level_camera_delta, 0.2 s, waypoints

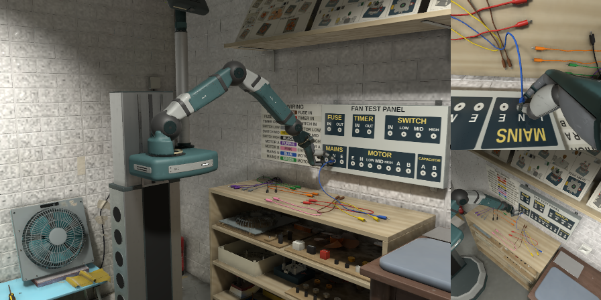R 462 296 1770, 97 22 13, -25 93 28, 0, tips 15 37 123, 16 57 125, 6 44 63. Base. Camera 457, 0 14 99, 100 1 0

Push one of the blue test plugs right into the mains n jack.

R500499499500500499501t500503499i501497499m500500500 B500500501
